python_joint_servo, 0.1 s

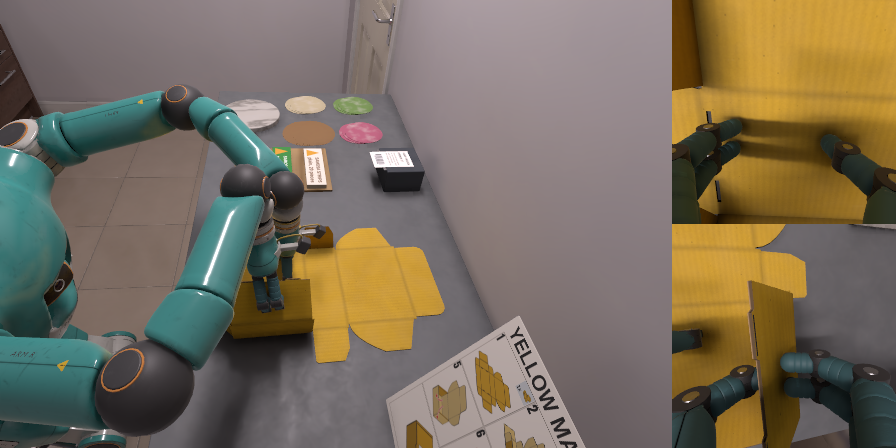R joints 130 59 -76 99 -85 105 -16, 537 -154 916, 12 -23 -97, -13 -97 22, 0, tips 0 -11 131, 12 6 130, -12 7 129. L joints 135 35 -98 70 -69 79 -36, 583 -7 819, 0 1 -100, -11 -99 -1, 74, tips 0 43 145, 12 -46 146, -12 -49 146. Torso joints 316. Base. Camera 495 -588 1537, 23 68 -69, 97 -25 8
right.servo_j([2.275, 1.032, -1.330, 1.727, -1.490, 1.832, -0.272])
right.gripper.move(0.000)
right.move_thumb(0.000, -0.011, 0.131)
right.move_index(0.012, 0.006, 0.130)
right.move_middle(-0.012, 0.007, 0.129)
left.servo_j([2.363, 0.607, -1.714, 1.229, -1.198, 1.373, -0.633])
left.gripper.move(0.074)
left.move_thumb(0.000, 0.043, 0.145)
left.move_index(0.012, -0.046, 0.146)
left.move_middle(-0.012, -0.049, 0.146)
torso.move(0.316)
base.move(0.000, 0.000, 0.000)

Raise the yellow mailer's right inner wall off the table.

right.servo_j([2.257, 1.060, -1.321, 1.750, -1.488, 1.804, -0.273])
right.move_thumb(0.000, -0.003, 0.125)
right.move_index(0.012, 0.000, 0.127)
right.move_middle(-0.012, 0.001, 0.127)
left.servo_j([2.346, 0.602, -1.720, 1.228, -1.202, 1.357, -0.632])
left.move_thumb(0.000, 0.045, 0.146)
left.move_index(0.012, -0.045, 0.146)
left.move_middle(-0.012, -0.045, 0.147)
